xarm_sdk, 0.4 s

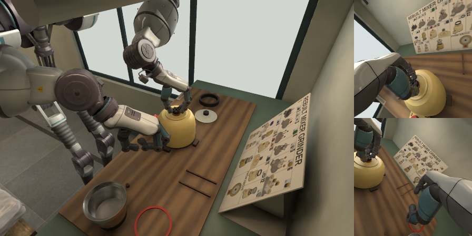R 744 -216 198, 1 0 -100, 86 51 1, 22, tips 24 29 133, 25 88 135, 9 54 93. L 696 44 171, -1 1 -100, -74 -67 0, 24, tips 22 -34 153, 33 -78 154, 9 -79 154. Base. Camera 1026 -507 629, -40 67 -62, 87 50 -2
right.set_servo_cartesian([744.5, -215.7, 197.6, 179.7, 0.1, 120.8])
right.set_gripper_position(156)
right.move_thumb(23.8, 28.8, 133.2)
right.move_index(25.0, 87.8, 134.8)
right.move_middle(8.6, 54.3, 93.1)
left.set_servo_cartesian([695.8, 43.9, 170.8, -179.9, 1.0, -48.2])
left.set_gripper_position(172)
left.move_thumb(22.5, -34.0, 153.1)
left.move_index(33.1, -78.3, 154.2)
left.move_middle(8.8, -78.5, 154.5)
base.move(0.0, 0.0, 0.0)

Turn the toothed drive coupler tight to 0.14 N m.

right.set_servo_cartesian([744.7, -215.1, 196.9, 179.8, 0.1, 120.8])
right.set_gripper_position(155)
right.move_thumb(23.6, 29.1, 133.3)
right.move_index(24.8, 87.9, 134.8)
right.move_middle(8.6, 54.3, 93.2)
left.set_servo_cartesian([695.4, 44.7, 168.7, -180.7, 0.5, -102.1])
left.set_gripper_position(59)
left.move_thumb(21.4, -43.6, 151.2)
left.move_index(32.9, -75.4, 153.5)
left.move_middle(8.8, -75.4, 152.7)
